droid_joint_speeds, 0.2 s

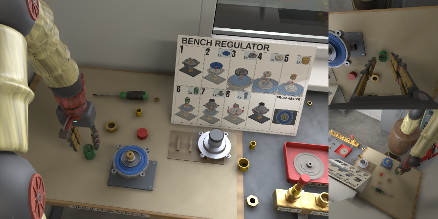R joints -11 14 42 100 0 24 14, 497 89 76, 0 0 -100, 6 100 0, 46. Torso joints 253. Camera -37 -179 950, 61 4 -79, 7 -100 1

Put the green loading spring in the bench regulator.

[-0.01, 0.02, 0.02, 0.00, -0.02, -0.05, 0.01, 0.65, 0.000]
